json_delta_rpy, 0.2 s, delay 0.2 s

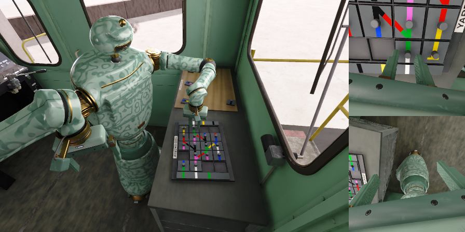R 363 -340 251, 0 1 -100, -64 -77 -1, 110. L 453 101 46, 0 0 -100, -94 -34 0, 30. Base. Camera 707 -410 662, -43 58 -69, 83 56 -5

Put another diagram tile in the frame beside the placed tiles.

{"left": {"position": {"x": 12.3, "y": 44.7, "z": 4.9}}}
